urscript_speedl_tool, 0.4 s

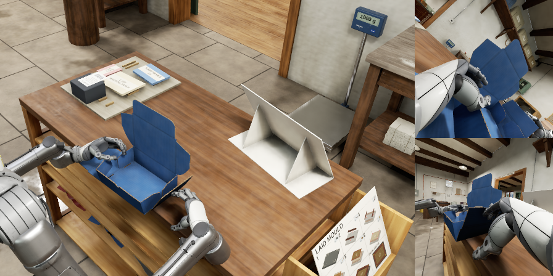R -57 1106 990, -60 61 51, 8 -59 80, 91, tips 10 -3 134, 24 104 136, 6 104 135, -11 105 131. L -285 1093 1248, 83 -3 -55, -54 22 -82, 29, tips 16 -33 132, 25 -78 135, 7 -80 135, -10 -80 131. Base. Camera 1189, 3 63 78, 100 -5 0

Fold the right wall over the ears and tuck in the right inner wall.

speedl(in_tool([0.000, 0.000, 0.000, 0.00, 0.00, 0.00]), a=5) # right
rq_move(31) # right
set_thumb([0.000, 0.000, 0.000]) # right
set_index([-0.001, -0.002, -0.001]) # right
set_middle([0.000, 0.000, 0.000]) # right
set_ring([0.000, 0.000, 0.000]) # right
speedl(in_tool([-0.006, 0.000, 0.001, 0.02, 0.00, 0.11]), a=5) # left
rq_move(255) # left
set_thumb([0.004, -0.023, -0.004]) # left
set_index([-0.002, 0.024, -0.004]) # left
set_middle([0.000, 0.022, -0.001]) # left
set_ring([-0.001, 0.012, -0.001]) # left
set_base([0.000, 0.000, 0.000])
